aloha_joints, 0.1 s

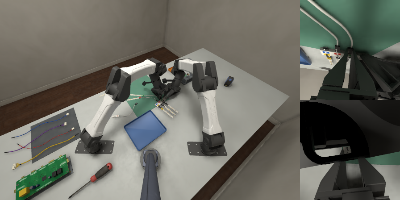R joints 14 52 67 83 63 55, 394 -103 16, -43 37 -83, 71 70 -6, 25. L joints 41 54 50 78 58 -97, 391 -55 15, -37 -38 -85, 69 -72 3, 9. Camera -87 1 634, 59 1 -81, 2 -100 0
[0.709, 0.941, 0.878, 1.358, 1.011, -1.690, 0.12, 0.245, 0.906, 1.166, 1.446, 1.092, 0.968, 0.33]

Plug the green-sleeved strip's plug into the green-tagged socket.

[0.709, 0.942, 0.878, 1.365, 1.013, -1.689, 0.00, 0.245, 0.902, 1.180, 1.436, 1.081, 0.968, 0.20]
